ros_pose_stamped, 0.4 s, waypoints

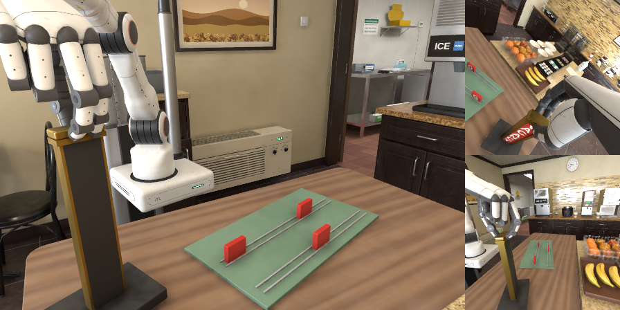R 622 -350 326, 0 0 -100, 98 20 0, 23, tips 20 45 176, 33 89 178, 9 89 177, -14 61 79, -31 60 72. Camera 1095 -450 421, -74 59 -32, 62 78 -2
pose: {position: {x: 0.6218, y: -0.3498, z: 0.3264}, orientation: {x: -0.632, y: -0.775, z: -0.001, w: 0.000}}
gripper: {position: 0.0225}
thumb: {thumb_x: 0.0205, thumb_y: 0.0452, thumb_z: 0.1761}
index: {index_x: 0.0331, index_y: 0.0892, index_z: 0.1775}
middle: {middle_x: 0.0086, middle_y: 0.0889, middle_z: 0.1771}
ring: {ring_x: -0.0143, ring_y: 0.0610, ring_z: 0.0793}
little: {little_x: -0.0313, little_y: 0.0596, little_z: 0.0719}

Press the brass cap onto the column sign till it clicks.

pose: {position: {x: 0.6222, y: -0.3499, z: 0.3264}, orientation: {x: -0.628, y: -0.778, z: -0.001, w: 0.001}}
gripper: {position: 0.0010}
thumb: {thumb_x: 0.0218, thumb_y: 0.0542, thumb_z: 0.1742}
index: {index_x: 0.0332, index_y: 0.0852, index_z: 0.1766}
middle: {middle_x: 0.0086, middle_y: 0.0848, middle_z: 0.1761}
ring: {ring_x: -0.0147, ring_y: 0.0607, ring_z: 0.0794}
little: {little_x: -0.0308, little_y: 0.0595, little_z: 0.0719}
